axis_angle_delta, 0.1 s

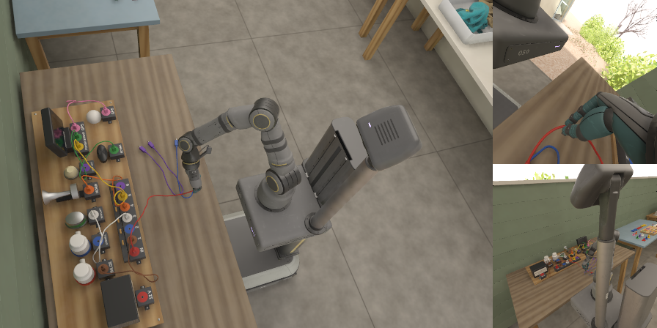R 339 -111 90, -3 0 -100, 9 100 0, 0, tips 15 32 106, 17 44 106, 6 38 53. Base. Camera 609 500 1556, -30 -40 -87, -93 32 17

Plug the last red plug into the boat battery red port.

position: 1.3 0.6 3.9; rotation: 0.15 0.22 -0.96 4.1; thumb: -0.1 1.5 -0.5; index: -0.1 -1.4 -0.6; middle: 0.0 0.0 0.0
base: 0.0 0.0 0.0
